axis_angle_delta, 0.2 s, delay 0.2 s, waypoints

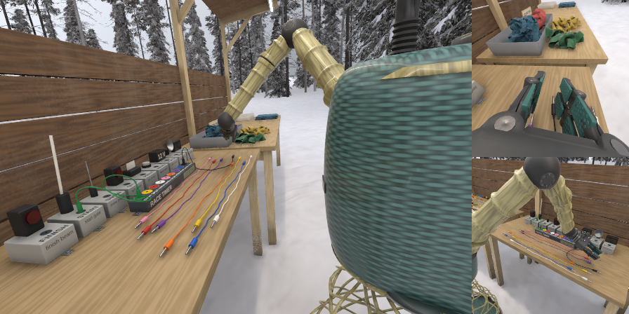R 652 -683 134, 20 -85 -49, -94 -4 -33, 31. Base. Camera 251 591 368, 28 -92 -26, -96 -26 -9

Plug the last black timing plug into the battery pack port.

position: 0.4 -0.8 -3.9; rotation: -0.25 0.88 0.41 17.5
base: 0.0 0.0 0.0
